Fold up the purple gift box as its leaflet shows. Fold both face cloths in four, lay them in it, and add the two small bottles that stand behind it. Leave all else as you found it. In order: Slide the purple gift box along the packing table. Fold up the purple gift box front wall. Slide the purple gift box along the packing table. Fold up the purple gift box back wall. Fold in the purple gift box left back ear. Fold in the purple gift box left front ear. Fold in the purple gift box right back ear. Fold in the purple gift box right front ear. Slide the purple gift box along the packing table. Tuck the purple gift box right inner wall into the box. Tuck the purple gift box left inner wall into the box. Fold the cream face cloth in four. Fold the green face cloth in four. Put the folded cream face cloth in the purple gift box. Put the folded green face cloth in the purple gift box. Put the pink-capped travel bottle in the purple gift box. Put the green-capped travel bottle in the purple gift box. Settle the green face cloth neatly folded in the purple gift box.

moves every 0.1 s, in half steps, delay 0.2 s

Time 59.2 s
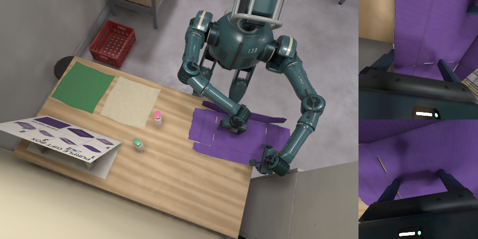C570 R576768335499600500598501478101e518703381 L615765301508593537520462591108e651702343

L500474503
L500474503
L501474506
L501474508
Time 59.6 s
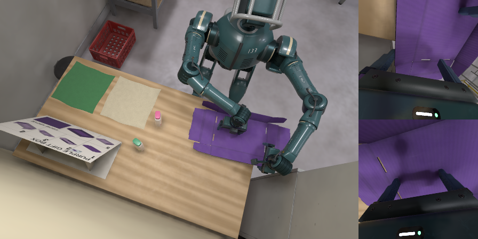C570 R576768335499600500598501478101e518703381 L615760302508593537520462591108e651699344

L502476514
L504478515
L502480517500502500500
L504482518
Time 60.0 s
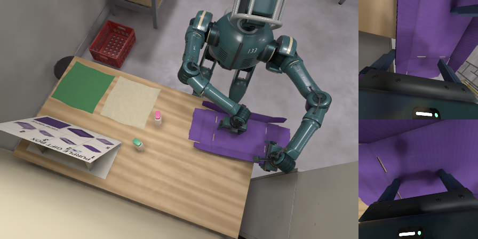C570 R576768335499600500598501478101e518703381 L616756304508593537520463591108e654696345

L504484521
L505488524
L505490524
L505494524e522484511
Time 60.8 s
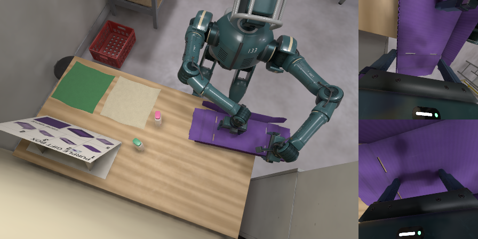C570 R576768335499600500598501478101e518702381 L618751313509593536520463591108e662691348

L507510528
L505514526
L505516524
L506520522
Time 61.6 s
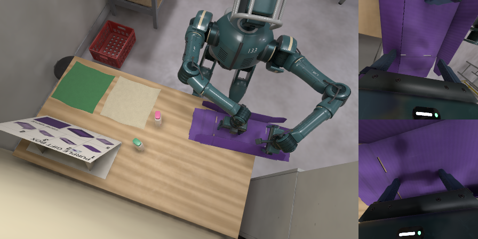C570 R576768335499600500598501478101e518702381 L620755322508593535520464591108e671692351

L503524512
L503522510
hold
hold
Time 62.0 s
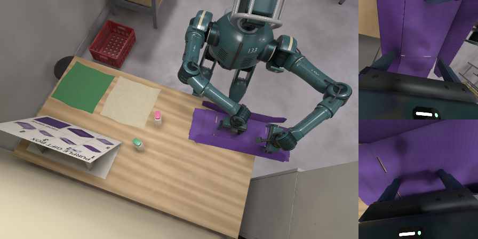C570 R576768335499600500598501479101e518702381 L620756323508594533520466592108e672692352

hold
hold
hold
hold
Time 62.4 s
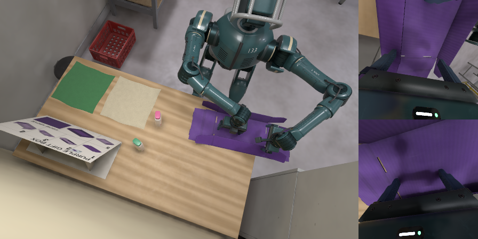C570 R576768335499600500598501479101e518703381 L620756323508594533520466592107e672692352

hold
hold
hold
hold
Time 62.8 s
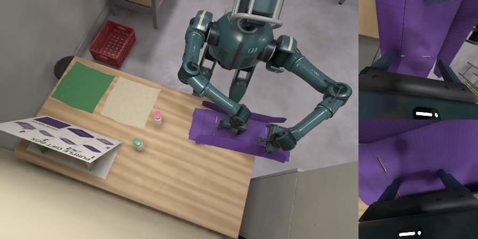C570 R576768335499600500598501479101e518703381 L620756323508594533520466592107e672692352

hold
hold
hold
hold
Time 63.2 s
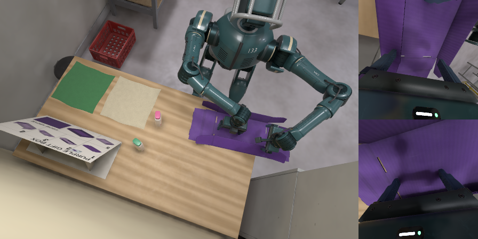C570 R576768335499600500598501479101e518703381 L620756323508594534520466592107e672692352

hold
L502508501
L500498497
L499482492
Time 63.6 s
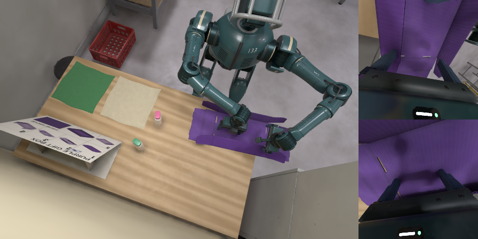C570 R576768335499600500598501479101e518703381 L620756323508594534520465591108e672692352

L497470488
L496462485503500500500
L498462483500500500483e488480503
L503474472494500501500
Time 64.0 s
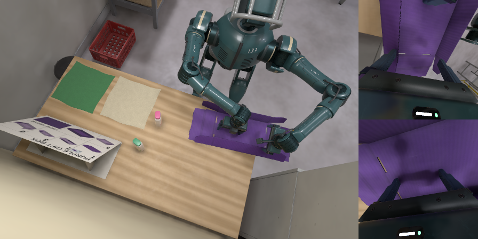C570 R576768335499600500598501479101e518702381 L620750321508593536520463591107e670691352

L506488459490500503469
L506498452486500505500
L507502450484500505469
L508504449482500504500
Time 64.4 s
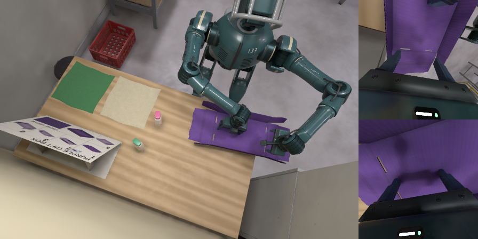C570 R576768335499600500598501479101e518703381 L620746315507595531521468593081e669688352

L507506448483500502473
L507506448485500504500
L507508448485500504478
L508510449488500503500
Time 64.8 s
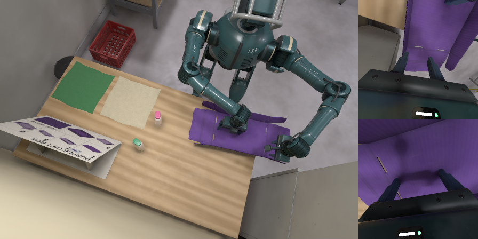C570 R576768335499600500598501479101e518703381 L622746304504598517522482596040e668689351

L508510449489500502483
L508508449489500502500
L508510449488500503489
L508510453489500502500
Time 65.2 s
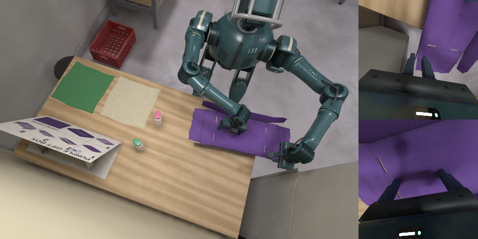C570 R576768335499600500598501479101e518703381 L624747295502600509522490597015e667690350

L506508459490500503494
L503506470493500502500
L502506477494500501500
L501504486
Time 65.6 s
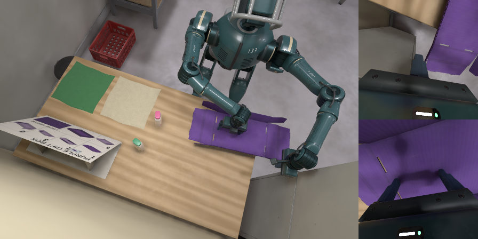C570 R576768335499600500598501479101e518703381 L626748286500600502522498598000e665692349

hold
hold
hold
L506512499e505496504
L512520501
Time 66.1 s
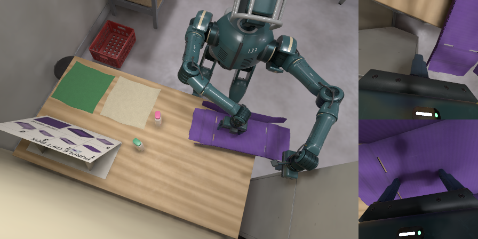C570 R576768335499600500598501479101e518703381 L626748284500600500522500597000e664693348

L519530502
L523536502
L519542504502500501500
L516542505
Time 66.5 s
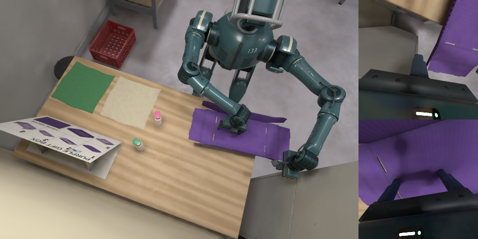C570 R576768335499600500598501479101e518703381 L629752285500600500522500598000e666693349

L514540511
L516532519
L517520528
L518508533
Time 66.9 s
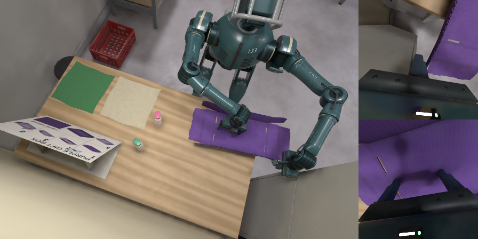C570 R576768335499600500598501479101e518703381 L632760288500600500522500598000e671696350

L517504538502500501500
L512502541
L504504541502500504500e540512523
L496504542502500507500
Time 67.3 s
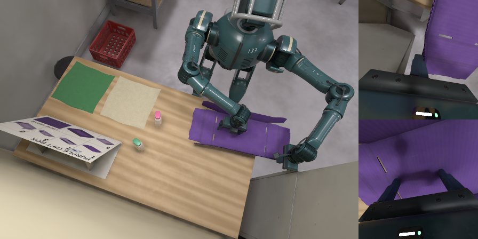C570 R576768335499600500598501478101e518703381 L636762297499600500522500598000e681696355

L489504542503500510500
L480500540504500511500
L475502536504500511500
L469502532504500511500
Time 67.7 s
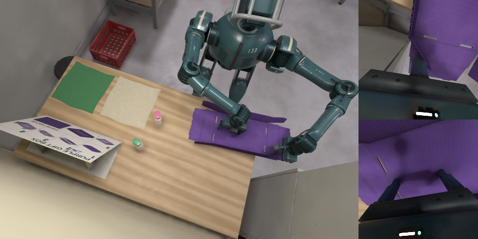C570 R576768335499600500598501478101e518703381 L634761306493600501522500598000e688699360

L462502527504500511500
L458504523504500511500
L454504515505500514500
L452502507504500515500
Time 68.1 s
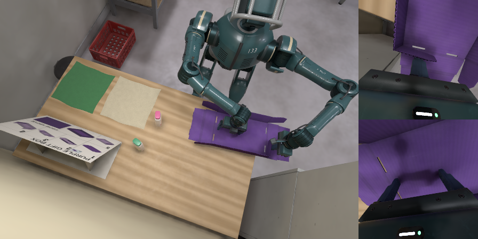C570 R576768335499600500598501478101e518703381 L627761312486599503522500598000e689699361

L451502498503500512500
L452504494504500511500
L458502486502500507500
L466502485e475492484
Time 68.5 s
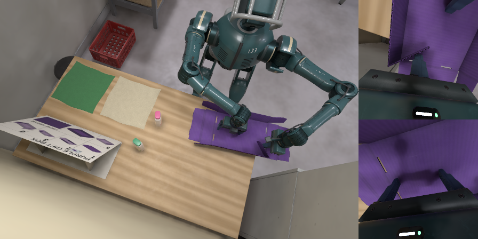C570 R576768335499600500598501478101e518703381 L617762313477597505522500598000e687700359

L476502485e478488489
L484504488
L492502491
L496504495
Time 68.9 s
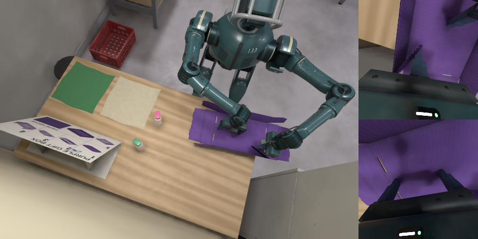C570 R576768335499600500598501478101e518702381 L611761311475597506522500598000e682699355

hold
hold
hold
L506488502
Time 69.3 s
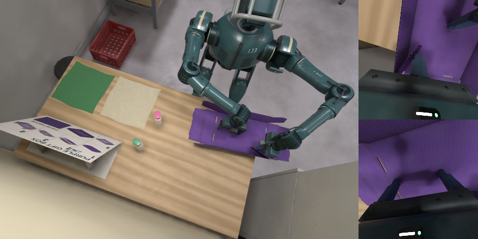C570 R576768335499600500598501478101e518703381 L610761310475597506522500598000e681699355

L513472510
L522454521500500497500
L527444530498500493500
L533446540498500489500
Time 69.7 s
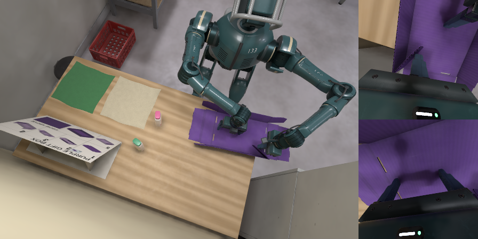C570 R576768335499600500598501478101e518703381 L613756313476597506522500598000e684697357

L538456546498500486500
L544476555500500487500
L547494560500500490500
L547506563499500492500e546514542
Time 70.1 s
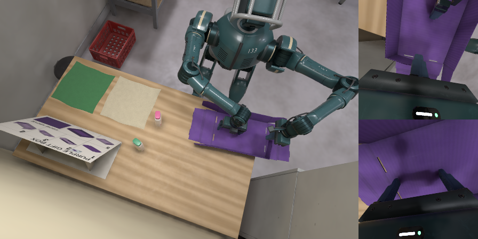C570 R576768335499600500598501478101e518703381 L619746322483598503522501598000e689695362

L547508563497500490500
L547508563500500490500
L547508560500500490500
L547508563500500490500
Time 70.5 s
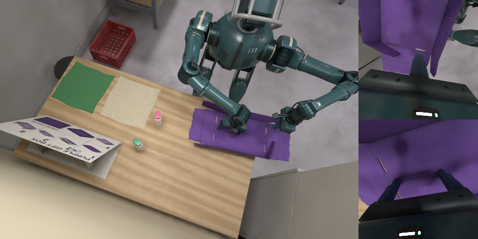C570 R576768335499600500598501478101e518703381 L629746336489599501522501598000e699698371

L547506563500500490500
L542506557500500493500
L537506548500500493500
L528504536500500493500
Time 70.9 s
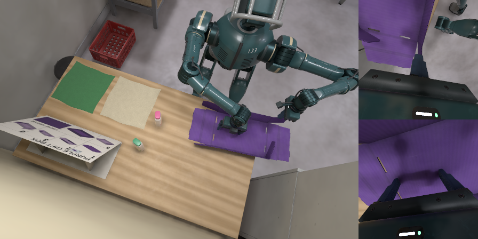C570 R576768335499600500598501478101e518703381 L639747350496600500522501598000e707706380

L519504522
L510504510
hold
hold
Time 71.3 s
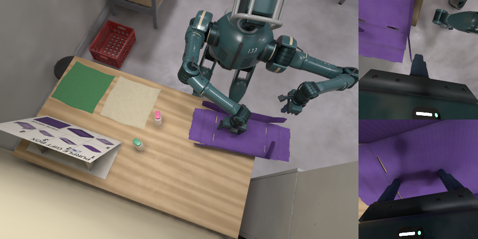C570 R576768335499600500598501478101e518703381 L645748357499600500522501598000e711713387

hold
L501512498
L500524500501500498500
L502538501
L502548501
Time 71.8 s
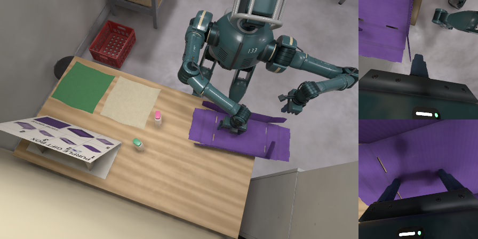C570 R576768335499600500598501478101e518703381 L645749358499600500522500598000e711713387

L503552500
L503548492
L508532476
L514512458
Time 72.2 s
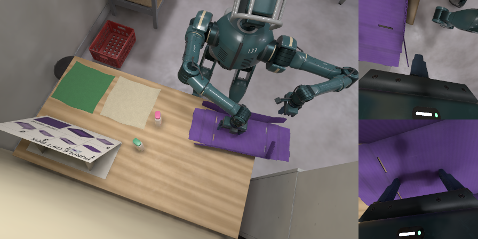C570 R576768335499600500598501478101e518703381 L645758358500600500522500598000e712716389

L511502448
L502502447
L494502448
L487502448500500503500e483470472
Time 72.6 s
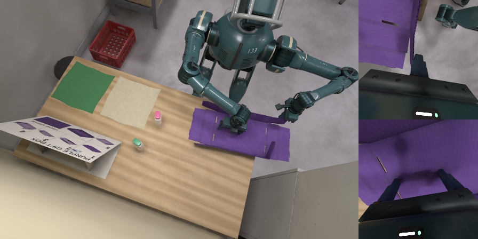C570 R576768335499600500598501478101e518703381 L647761350500600500522500598000e711714387

L477502450502500507500
L469502454503500510500
L460504463503500510500
L454502471502500511500
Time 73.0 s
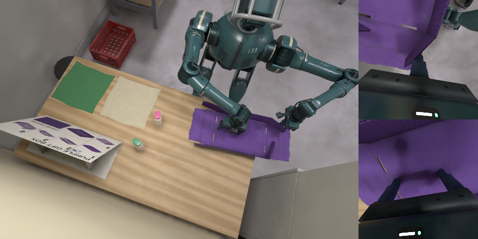C570 R576768335499600500598501478101e518703381 L645761341498600501522499598000e708710382

L451502478502500514500
L448502486502500514500
L445502496504500515500
L445502504504500515500
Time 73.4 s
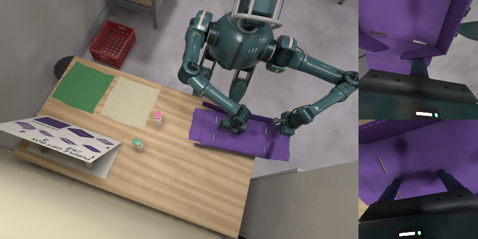C570 R576768335499600500598501478101e518703381 L636762335490599503522499598000e704705375

L448502513504500515500
L452502521504500515500
L462502527
L472502527e495490496
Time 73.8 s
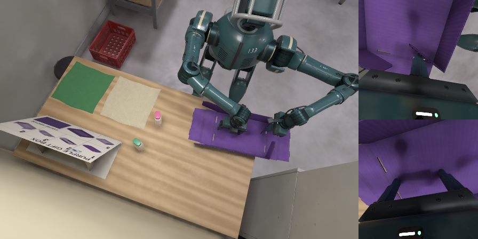C570 R576768335499600500598501478101e518703381 L623761337478597505522500598000e700703371

L482502521
L489502514502500501500
L495502506
hold
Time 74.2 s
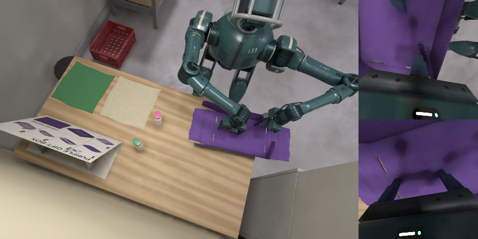C570 R576768335499600500598501478101e518703381 L618762342476597506522500598000e699702370

hold
L500492493
L501482486
R500532500 L504468478498500499500
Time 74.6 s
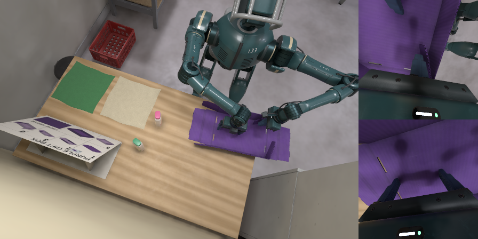C570 R576768335499600500598501478101e518703381 L618762343475597506522500598000e699702370

L505462474
L502458467
L499462464501500498500
L496468465
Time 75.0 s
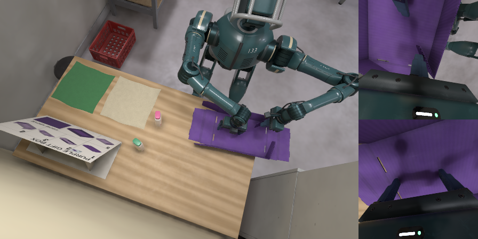C570 R576768335499600500598501478101e518703381 L618754339476597505522500598000e698700369

L496474469
L498480476
L497486480
hold
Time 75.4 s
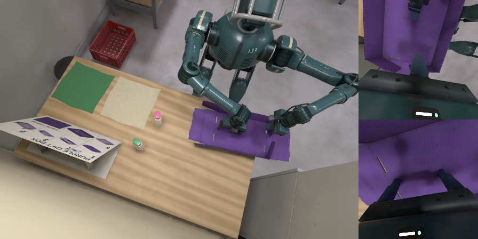C570 R576768335499600500598501478101e518703381 L618747332476597506522500598000e695697367

L499502494
hold
hold
R498524499501500498496 L500504497498508499510e496492499
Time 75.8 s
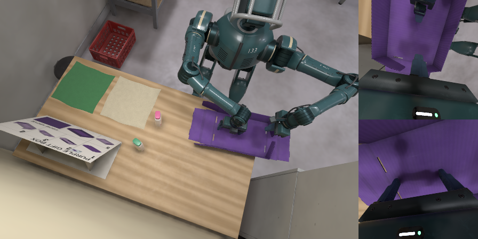C570 R576768335499600500598501478101e518703381 L618745331476597506522500598000e695696367

R497512500501500498489 L498504496497516498500
R494494501 L496504495496526495500
R495476504500500500493 L495506496495532494508
R493458502500500500500 L494504498495536494500
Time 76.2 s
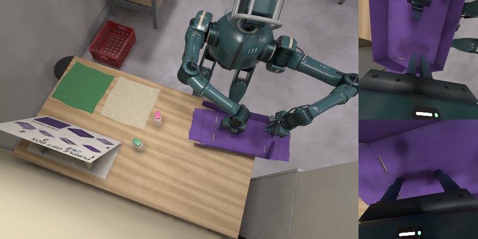C570 R575768335499600500598501478090e518702381 L617746330478597506530501596010e694695366

R489454502500500500489 L496504499494536495507
R484458495 L497506498494536495500
R478462489499500502485 L495506496495536494507
R472470484497500500500 L495506496495536494500
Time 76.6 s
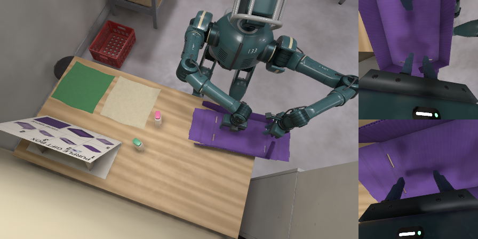C570 R573760335499600500598501478073e516699382 L617747330484598507553503585025e691694364

R467476480497500500484 L495506496492536494507e486490492
R465478476494500501500 L495504496492534494500
R465480476494500501484 L495504496495534494507
R464480475494500501500 L495506496495536494500
